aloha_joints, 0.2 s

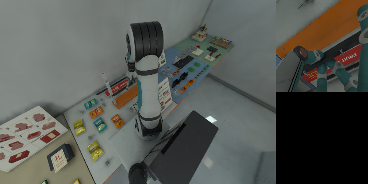R joints 29 18 119 0 43 -29, 454 -221 200, 0 0 -100, 100 0 0, 4, tips 0 -10 144, 90 -30 145, 6 9 146, -6 8 146, -100 -33 140. Torso joints 708. Base. Camera -6 137 864, 42 -39 -82, -68 -73 0
[0.511, 0.310, 2.076, -0.003, 0.754, -0.505, 0.03, 0.000, -0.010, 0.144, 0.090, -0.030, 0.145, 0.006, 0.009, 0.146, -0.006, 0.008, 0.146, -0.100, -0.033, 0.140, 0.708, 0.000, 0.000, 0.000]

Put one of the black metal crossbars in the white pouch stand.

[0.513, 0.318, 2.080, -0.003, 0.742, -0.508, 0.00, 0.002, 0.011, 0.129, 0.090, -0.030, 0.145, -0.001, -0.007, 0.136, 0.003, -0.006, 0.135, -0.100, -0.032, 0.140, 0.708, 0.000, 0.000, 0.000]
